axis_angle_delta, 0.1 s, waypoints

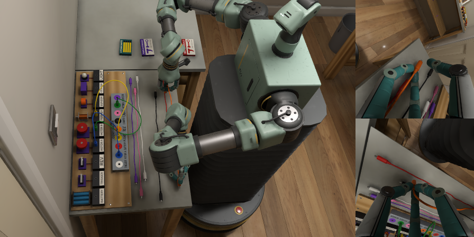R 337 -165 74, 0 0 -100, -2 100 0, 1, tips 0 -12 147, 5 5 146, -5 4 145. L 320 220 30, 0 77 -63, 0 63 77, 23, tips 0 38 146, 9 -5 147, -9 -5 146. Base. Camera 534 718 1297, -16 -51 -85, -99 10 12

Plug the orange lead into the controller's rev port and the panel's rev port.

right position: 0.0 0.0 0.0; rotation: -0.98 0.06 0.21 0.3; gripper: 0.0; thumb: 0.0 1.4 -0.7; index: -1.4 -1.0 -1.0; middle: 1.3 -0.9 -0.9
left position: 0.0 0.1 -0.1; rotation: 1.00 0.10 -0.01 1.1; gripper: 2.3; thumb: 0.0 0.0 0.0; index: 0.0 0.0 0.0; middle: 0.0 0.0 0.0
base: 0.0 0.0 0.0
